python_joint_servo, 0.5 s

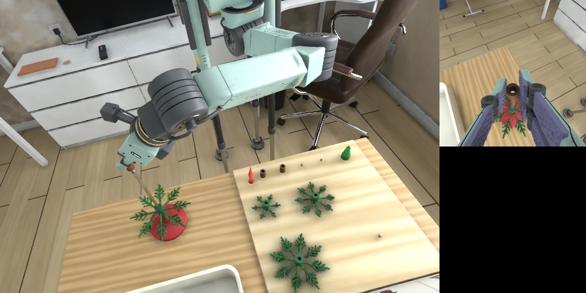R joints -14 103 76 78 44 78 52, 652 -399 317, -35 -61 -71, -87 50 0, 17. Torso joints 612. Camera 1044 -230 718, -66 5 -75, 25 96 -15
arm.servo_j([-0.251, 1.804, 1.322, 1.360, 0.768, 1.365, 0.902])
arm.gripper.move(0.017)
torso.move(0.612)

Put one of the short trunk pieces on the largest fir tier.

arm.servo_j([-0.271, 1.746, 1.358, 1.420, 0.808, 1.311, 0.918])
arm.gripper.move(0.000)
